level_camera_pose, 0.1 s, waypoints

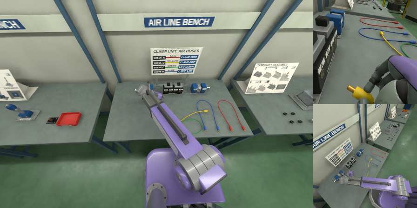R 33 780 619, 16 89 44, 95 -1 -32, 0, tips 17 35 106, 19 58 104, 7 33 70, -8 28 65, -17 31 57. Base. Camera 855, 0 82 57, 100 0 0
R508695405516589544595499468000t500500500i500500500m500500500r500500500l500500500 B500500500

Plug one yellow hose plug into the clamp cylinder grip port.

R479697406501588547600500497000t504528475i507475477r500500499l501500501
